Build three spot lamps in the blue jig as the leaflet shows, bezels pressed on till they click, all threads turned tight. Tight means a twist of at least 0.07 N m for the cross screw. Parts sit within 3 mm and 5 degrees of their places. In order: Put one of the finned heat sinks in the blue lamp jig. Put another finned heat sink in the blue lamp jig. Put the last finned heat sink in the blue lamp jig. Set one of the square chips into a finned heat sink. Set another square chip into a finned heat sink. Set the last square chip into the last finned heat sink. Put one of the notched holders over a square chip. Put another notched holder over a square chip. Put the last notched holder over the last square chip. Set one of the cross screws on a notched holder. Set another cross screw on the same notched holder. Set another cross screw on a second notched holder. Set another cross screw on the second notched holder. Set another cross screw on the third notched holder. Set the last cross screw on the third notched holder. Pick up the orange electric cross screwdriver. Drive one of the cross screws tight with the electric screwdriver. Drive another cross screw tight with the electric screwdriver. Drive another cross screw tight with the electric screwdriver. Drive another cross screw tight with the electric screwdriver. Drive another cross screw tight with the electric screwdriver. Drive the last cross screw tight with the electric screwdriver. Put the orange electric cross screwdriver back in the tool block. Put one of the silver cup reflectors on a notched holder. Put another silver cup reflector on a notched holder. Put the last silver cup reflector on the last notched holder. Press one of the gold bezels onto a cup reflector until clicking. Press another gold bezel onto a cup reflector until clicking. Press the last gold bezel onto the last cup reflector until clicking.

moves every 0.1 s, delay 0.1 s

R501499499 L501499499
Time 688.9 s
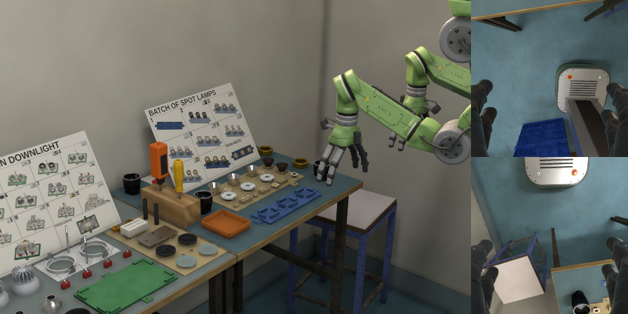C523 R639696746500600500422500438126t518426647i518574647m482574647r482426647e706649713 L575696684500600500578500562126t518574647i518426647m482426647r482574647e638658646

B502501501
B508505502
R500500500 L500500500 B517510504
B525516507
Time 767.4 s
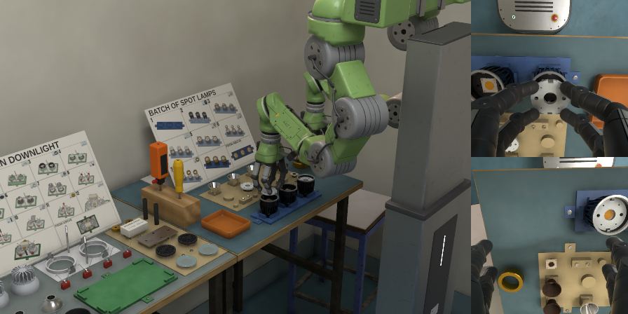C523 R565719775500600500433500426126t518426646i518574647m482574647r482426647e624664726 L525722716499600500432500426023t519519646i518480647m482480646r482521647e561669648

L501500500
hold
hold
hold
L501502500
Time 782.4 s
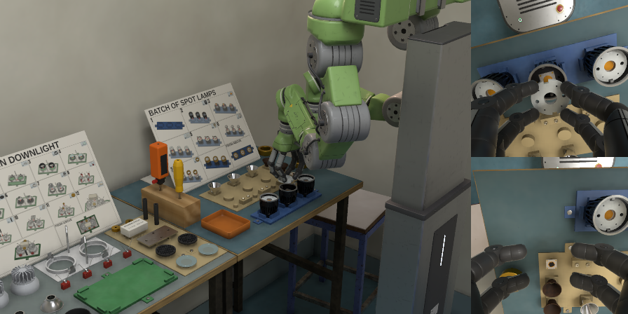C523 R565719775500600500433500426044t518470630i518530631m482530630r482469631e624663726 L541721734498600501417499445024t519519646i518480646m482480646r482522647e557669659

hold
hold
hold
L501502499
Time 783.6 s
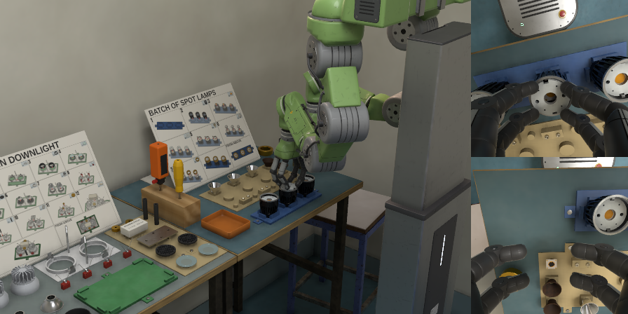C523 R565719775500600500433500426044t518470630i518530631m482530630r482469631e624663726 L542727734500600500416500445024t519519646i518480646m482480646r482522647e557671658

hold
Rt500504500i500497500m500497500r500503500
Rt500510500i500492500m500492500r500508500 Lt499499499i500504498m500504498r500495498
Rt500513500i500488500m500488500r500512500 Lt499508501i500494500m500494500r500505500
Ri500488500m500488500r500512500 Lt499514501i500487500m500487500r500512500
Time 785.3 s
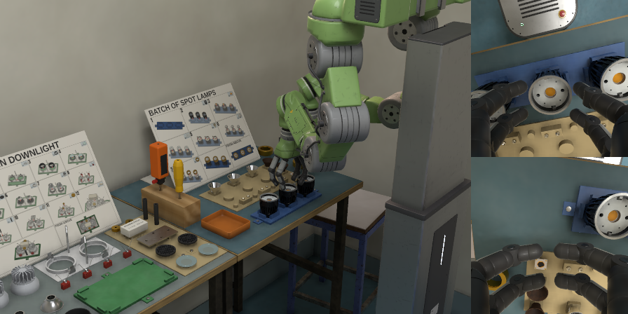C523 R559726775501600499448500414012t518486631i518513630m482513630r482487631e621665728 L542725733500600500416500445052t518534647i518466647m482466646r482534647e557670658

R470531498501476501500r500499500 L469479496500491500500
R479521498501483501500 L457477495500487500500
R489511498500490501500 L449477494500485500500
R496504498 L446476493500484501500
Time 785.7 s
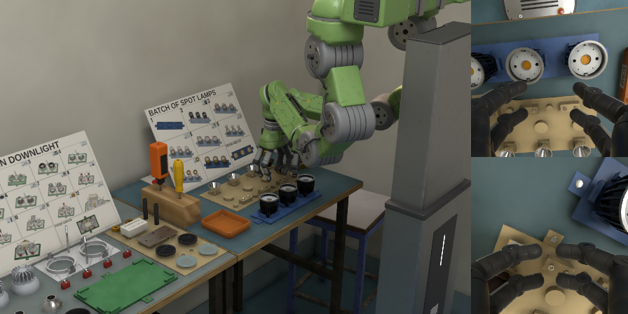C523 R547738775501600500476500403013t518485631i518514631m482514631r482486631e612668734 L526717732501600500426501433052t518534647i518466647m482466646r482534647e555667661

R500501499501499501500 L446476493499483501500
L446476494499483501500
R501499500500500501500 L446476495500484501500
R500499500 L445475494500484501500
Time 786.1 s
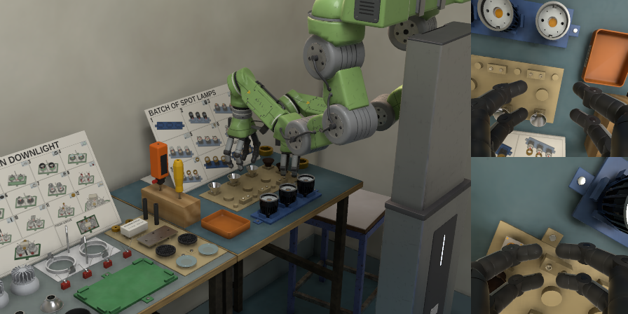C523 R547738775500600500478500402013t518485631i518514631m482514631r482486631e612668734 L502706731501600500445501416052t518534647i518466647m482466646r482534647e547662668

L445475494500483501500
L445476494500483501500e466482518
L446476494500483501500e464481517
L446475494499484501500e463479516
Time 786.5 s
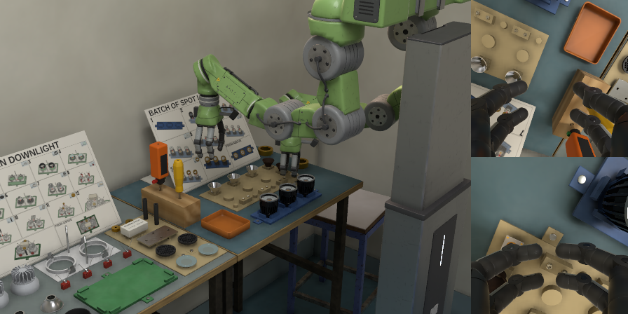C523 R547738775500600500478500402013t518485631i518514631m482514631r482486631e612668734 L478696729501600500468501405052t518534647i518466647m482466646r482534647e534654676

L446475495500484501500e460476515
L447476495500484501500e461475512
L449477495500484502500e463475511
L457483496500487502500e469479508
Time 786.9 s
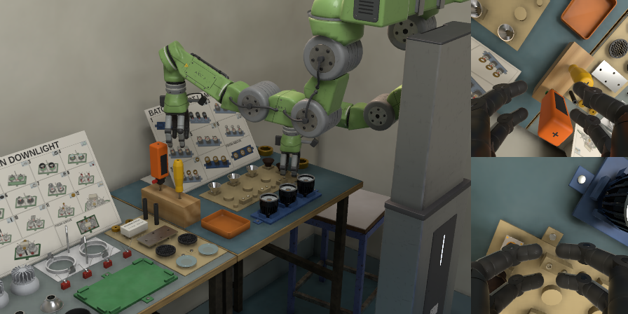C523 R547738775500600500478500402013t518485631i518514631m482514631r482486631e612668733 L454686727501600500492500400052t518534647i518466647m482466646r482534647e516643683

Re499500501 L468489497500490501500e475486506
L482496498501494501500e487494503
L494502500e497500501
Le501503501
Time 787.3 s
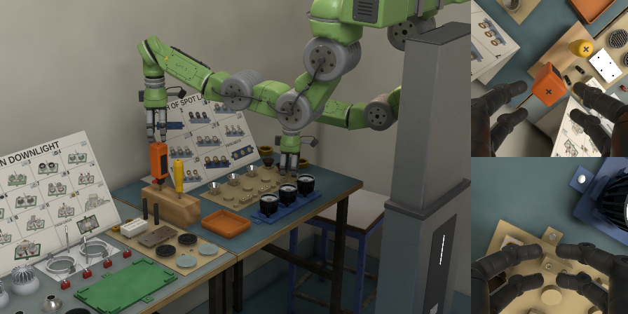C523 R547738775500600500478500402013t518485631i518514631m482514631r482486631e612668733 L441683726501600500505500400052t518534647i518466647m482466646r482534647e505636686

L502501500500500501500
hold
hold
L501499500
hold
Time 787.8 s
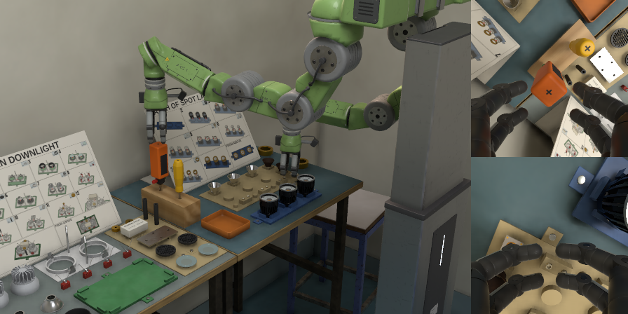C523 R547738775500600500478500402013t518485631i518514631m482514631r482486631e612668733 L441684726500600500505500400052t518534647i518466647m482466646r482534647e505636685

R501500500 L502498500
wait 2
L502499499
R501499500
hold
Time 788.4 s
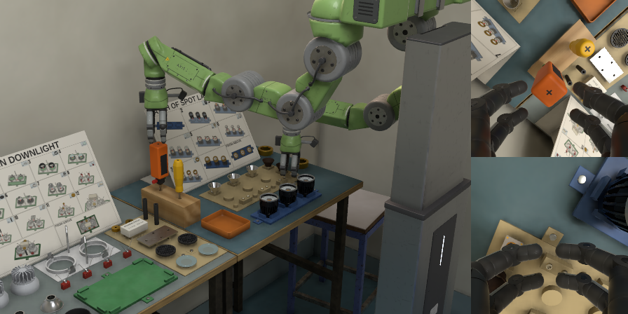C523 R547739775500600500478500402013t518485631i518514631m482514631r482486631e612668734 L441683726500600500505500400052t518534647i518466647m482466646r482534647e505636685

R501501500
R501503500
R501506500
R501509500
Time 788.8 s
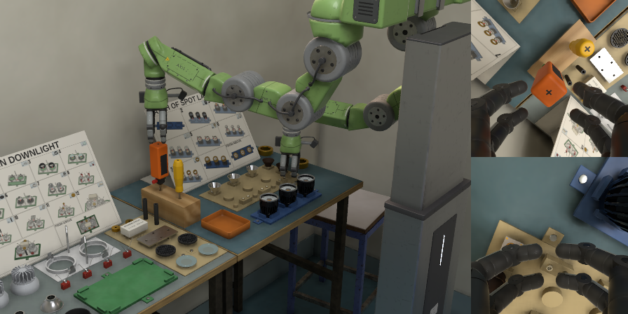C523 R547740775500600500478500402013t518485631i518514631m482514631r482486631e612669734 L441683726500600500505500400052t518534647i518466647m482466646r482534647e506636685

R501510500
R501507500
R501504500
hold
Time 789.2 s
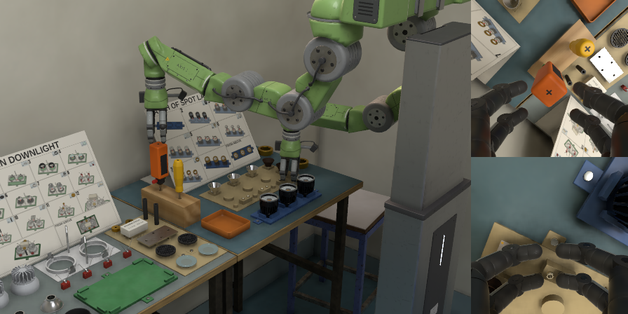C523 R547743775500600500478500402013t518485631i518514631m482514631r482486631e611670734 L441683726500600500505500400052t518534647i518466647m482466646r482534647e506636685

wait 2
Rt500505500i500495500m500495500r500505500
hold
Rt500505500i500495500m500495500r500505500
Rt500504500i500495500m500495500r500505500
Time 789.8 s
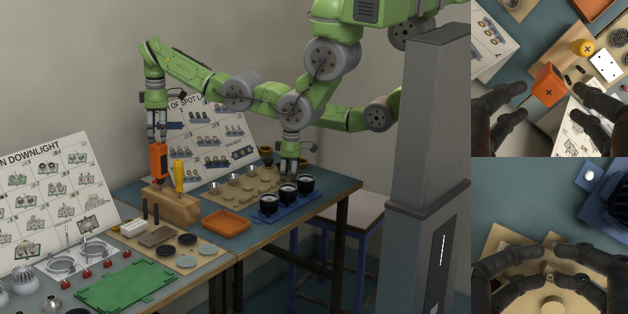C523 R547744775500600500478500402007t518489631i518511631m482511631r482488631e611670734 L441683726500600500505500400052t518534647i518466647m482466646r482534647e506636685

Rt500503500i500495500m500499500r500501500
Rt500503500i500495500m500500499
R501499499t500499500i500499500m500498499r500502499
R501496500t500501498i500497497m500495497r500505497
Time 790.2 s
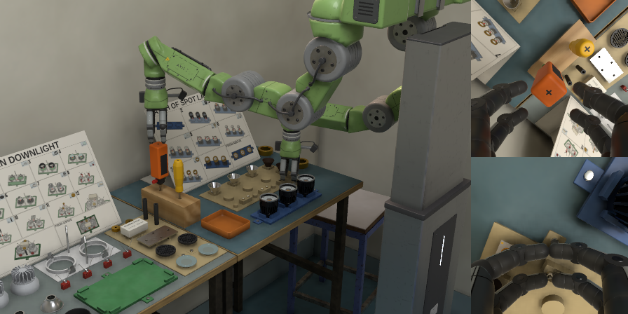C523 R547743775500600500478500402000t518493631i518507631m482510631r482490631e611670734 L441683726500600500505500400052t518534647i518466647m482466646r482534647e506636685

R501493500t500501498i500498497m500496498
R501490500t500503498i500496497m500494497r500507497
R502484498t500501499i500498499m500496498r500504498
R504476496
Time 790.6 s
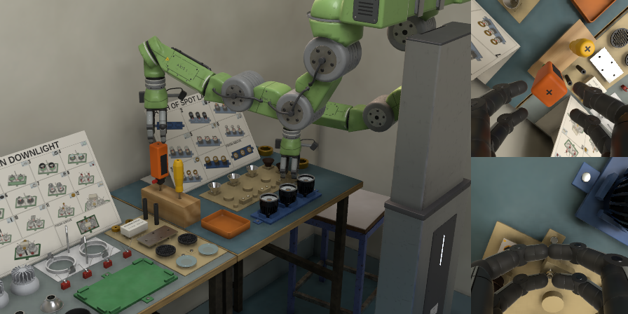C523 R547741775500600500478500402000t518493630i518506630m482510631r482490631e612669734 L441683726500600500505500400052t518534647i518466647m482466646r482534647e506636685

R511473488
R519474479t500501500
R526479470
R531486464e535492481
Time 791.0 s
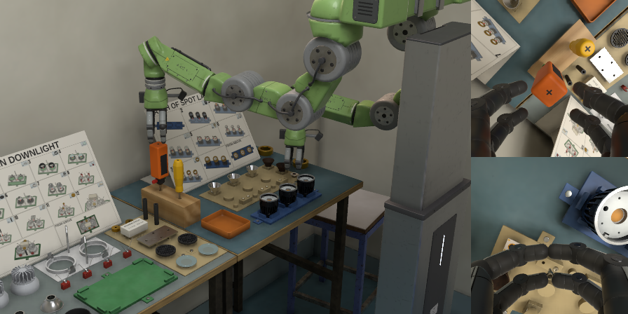C523 R551730770499600500478500402000t518492630i518506630m482510631r482490631e618666730 L441684726500600500505500400052t518534647i518466647m482466646r482534647e506636685

R531494465e535493483
R527500470
R519504479
R509505490e508504497
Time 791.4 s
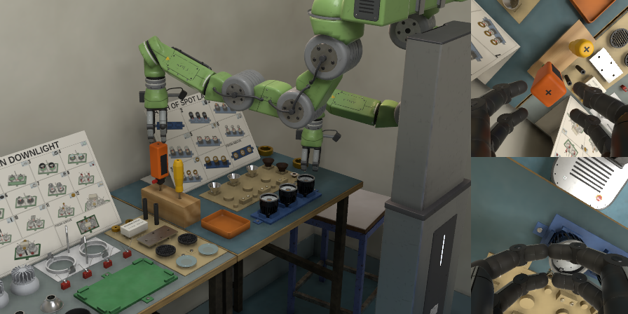C523 R563726755499600500478500402000t518492630i518506630m482510631r482490631e633664721 L442683726500600500505500400052t518534647i518466647m482466646r482534647e505636685

R503505497e501506500
Re498505501 Le499500500
hold
hold
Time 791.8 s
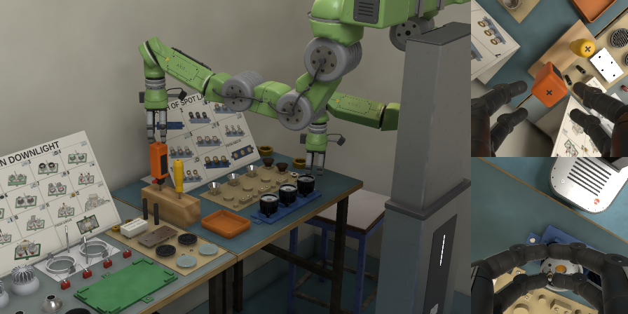C523 R565728753500600500478500402000t518492630i518506630m482510631r482490631e635666720 L441684726500600500505500400052t518534647i518466647m482466646r482534647e505636686

hold
hold
hold
hold
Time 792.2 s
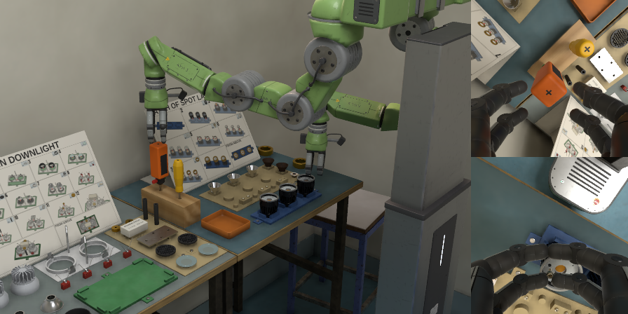C523 R565728753500600500478500402000t518492630i518506630m482510631r482490631e635666720 L441683726500600500505500400052t518534647i518466647m482466646r482534647e505636685

R501502500
R501503500
R501505500
R501505500
R501504500
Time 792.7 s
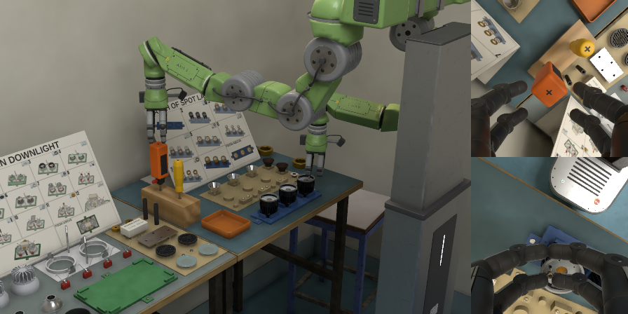C523 R565730753500600500478500402000t518492630i518506630m482510631r482490631e635666720 L441683726500600500505500400052t518534647i518466647m482466646r482534647e505636685

R501503499
hold
hold
R500499500
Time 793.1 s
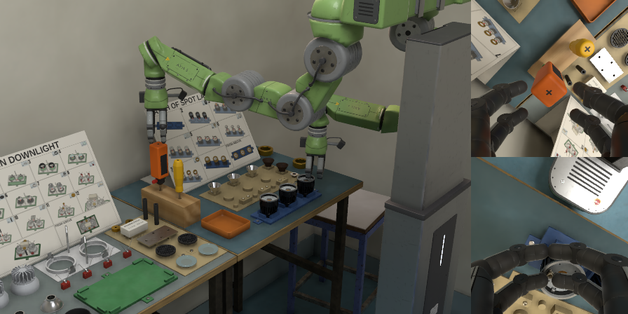C523 R565731753500600500478500402000t518492630i518506630m482510631r482491631e635667720 L441683726500600500505500400052t518534647i518466647m482466646r482534647e505636685

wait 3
Rt500500499i500499499
Rt500497500i500503500m500500499r500500499
Rt500494500i500507500m500503499r500496499
Rt500494501i500508501m500505500r500495500
Rr500495500
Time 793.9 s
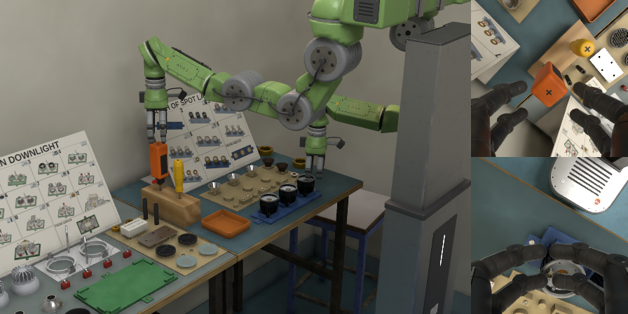C523 R565731753500600500478500402005t518488630i518509630m482511630r482489630e635667720 L441683726500600500505500400052t518534647i518466647m482466646r482534647e505636685

hold
Rr500499500
Ri500501500
R501498500
R500494501
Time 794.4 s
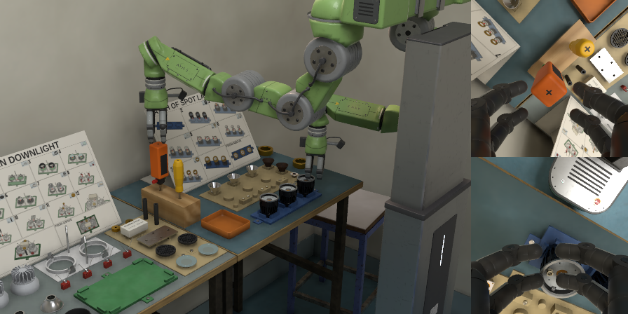C523 R565731753500600500478500402013t518486631i518514631m482514631r482485631e635667720 L441683726500600500505500400052t518534647i518466647m482466646r482534647e505636685

R492491507
R479492516
R467497525
R459503531
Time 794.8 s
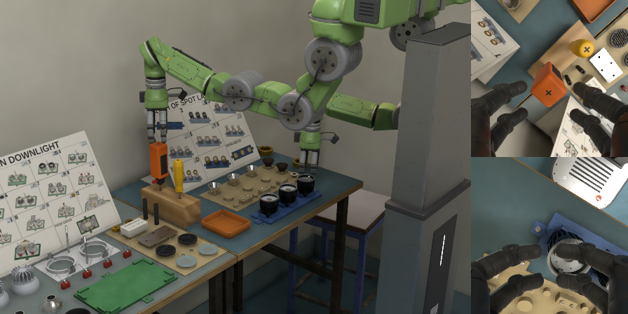C523 R558728758500600500478500402013t518486631i518514631m482514631r482485631e630667723 L442683726500600500505500400052t518534647i518466647m482466646r482534647e505636685

R461511530
R470520522
R483522513
R495517505
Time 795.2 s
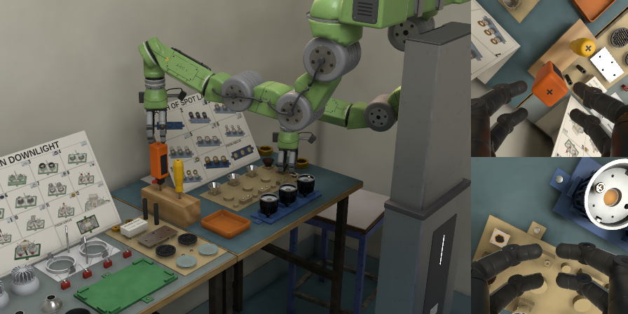C523 R543735770501600499478499402013t518486631i518514631m482514631r482485631e612668732 L441684726500600500505500400052t518534647i518466647m482466646r482534647e506636685

R501510500
hold
R501501500
hold
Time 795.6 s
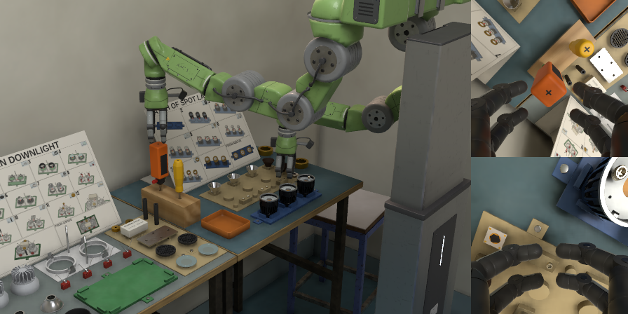C523 R543738771500600500478500402013t518486631i518514631m482514631r482485631e610670733 L442683726500600500505500400052t518534647i518466647m482466646r482534647e506636685

R501500500
R501501499
R501503499
R502506500
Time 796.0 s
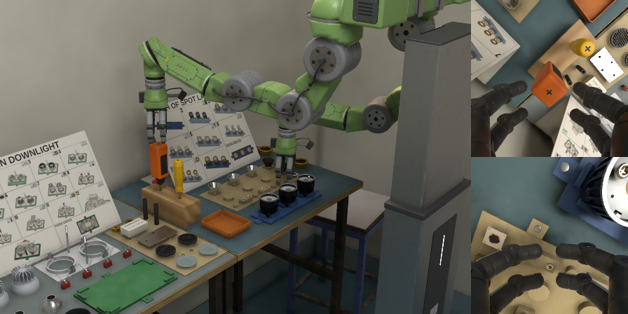C523 R543739771500600500478500402013t518486631i518514631m482514631r482485631e610670733 L441683726500600500505500400052t518534647i518466647m482466646r482534647e506636685

R502509500
R501510500
R501507500
R501503500
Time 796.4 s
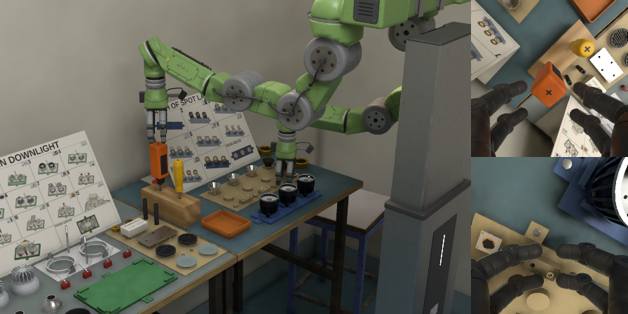C523 R543743771500600500478500402013t518486631i518514631m482514631r482485631e610671733 L441683726500600500505500400052t518534647i518466647m482466646r482534647e506636685

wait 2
Rt500503500i500497500m500497500r500503500
Rt500505500i500495500m500495500r500505500
Rt500505500r500505500
Rt500504500i500495500m500495500r500505500
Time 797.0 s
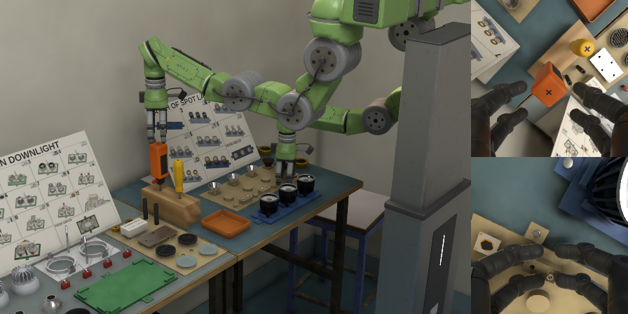C523 R543743771500600500478500402009t518488631i518512631m482513631r482487631e610672733 L441683726500600500505500400052t518534647i518466647m482466646r482534647e506636685

Rt500504500i500495500m500495500r500505500
Rt500504500i500495500m500499500r500501500
Rt500504500i500496500m500500499r500500499
R501498500t500500499i500498499m500496498r500504498
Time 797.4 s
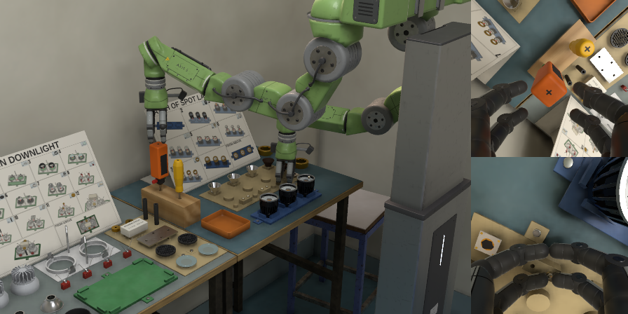C523 R543743771500600500478500402000t518493631i518507631m482510632r482490632e610671733 L441683726500600500505500400052t518534647i518466647m482466646r482534647e506636685

R501495500t500500498i500498498m500495498r500505498
R501491500r500505498
R501488499i500498498
R503481496
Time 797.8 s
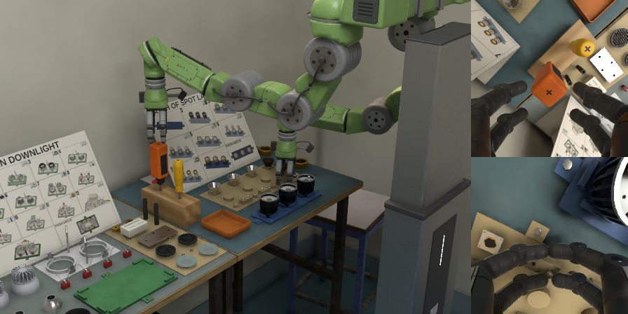C523 R543741771500600500478500402000t518493630i518506630m482510631r482490631e610671733 L441683726500600500505500400052t518534647i518466647m482466646r482534647e506636685

R506473492
R514472482e514490491
R521476472e523491487 Le499503502
R526484463e530495484
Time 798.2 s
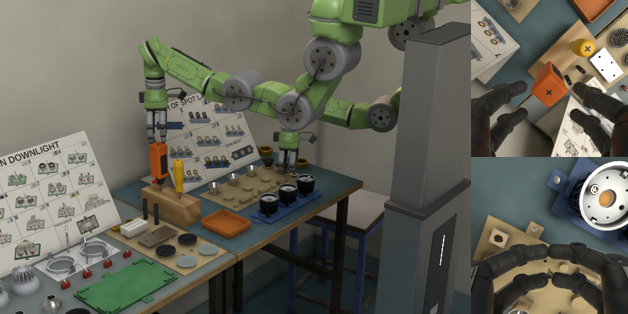C523 R545731767499600500478500402000t518493630i518506630m482510632r482490631e615668731 L441683726500600500505500400052t518534647i518466647m482466646r482534647e506636685

R529491460e534497485 Le499503501
R526496464
R521502472
R512505484
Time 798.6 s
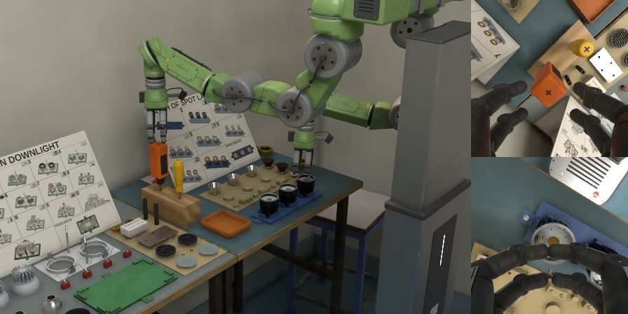C523 R556726751499600501478500402000t518493630i518506630m482510632r482490631e629666724 L442683726500600500505500400052t518534647i518466647m482466646r482534647e505637686

R505506493
hold
hold
hold
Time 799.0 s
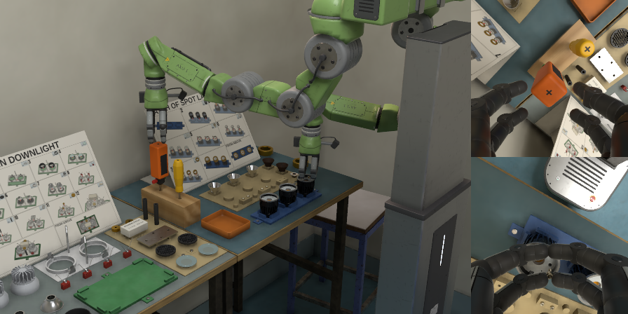C523 R559728746500600500478500402000t518493630i518506630m482510632r482490631e633667723 L441683726500600500505500400052t518534647i518466647m482466646r482534647e505637686

hold
hold
hold
R501500500
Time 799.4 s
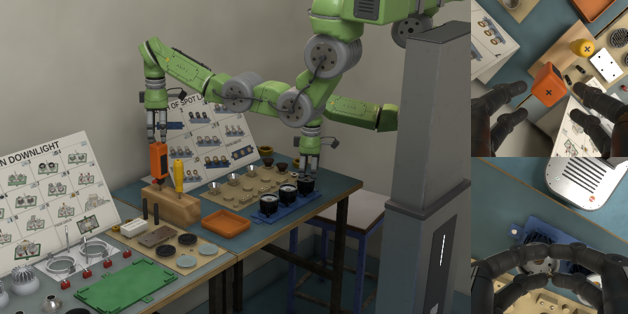C523 R559728746500600500478500402000t518493630i518506630m482510632r482490631e633667723 L441683726500600500505500400052t518534647i518466647m482466646r482534647e505637686

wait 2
R501501500
R501503500
R501505499
R501506499
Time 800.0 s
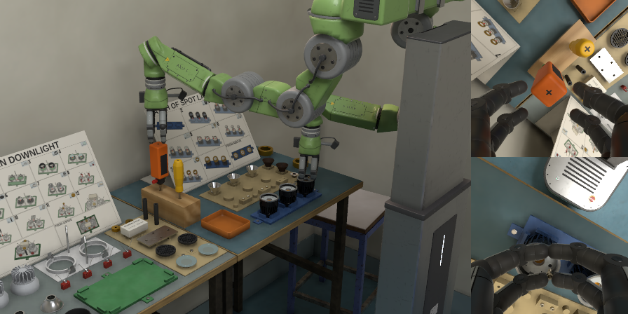C523 R559729746500600500478500402000t518493630i518506630m482510632r482490631e633667723 L441683726500600500505500400052t518534647i518466647m482466646r482534647e505637686

R501504500
R501502500
hold
hold
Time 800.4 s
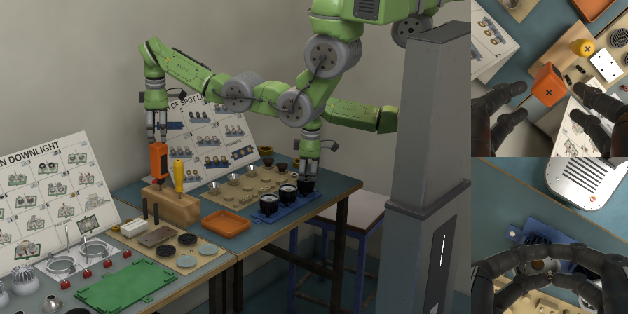C523 R559731746500600500478500402000t518493630i518506630m482510632r482490631e633667723 L441683726500600500505500400052t518534647i518466647m482466646r482534647e505637686

hold
Rt500500499i500499499m500496497r500504497
Rt500497500i500503500m500500498r500500498
Rt500494501i500507501m500504499r500496499
Rt500494501i500508501m500505500r500495500
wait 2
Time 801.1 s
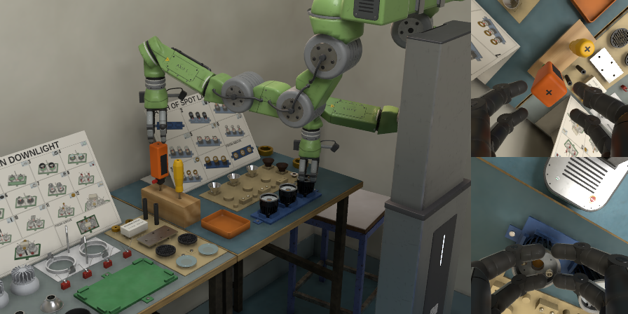C523 R559731746500600500478500402008t518488631i518511630m482512630r482488630e633667723 L441683726500600500505500400052t518534647i518466647m482466646r482534647e505637686

Rm500501500r500499500
hold
R501498500
R500495500
R494493502
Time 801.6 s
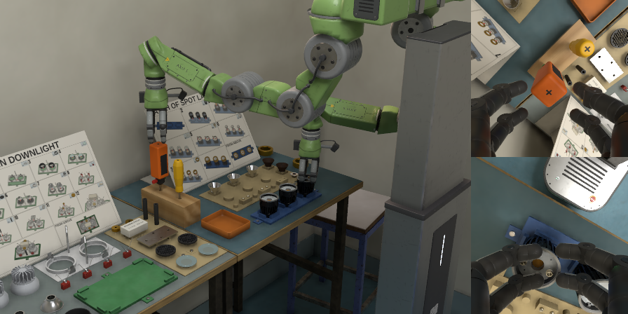C523 R559731746500600500478500402013t518486631i518514631m482514631r482486631e633667723 L441683726500600500505500400052t518534647i518466647m482466646r482534647e505637686

R484492506
R472493511
R461498514
R456503516
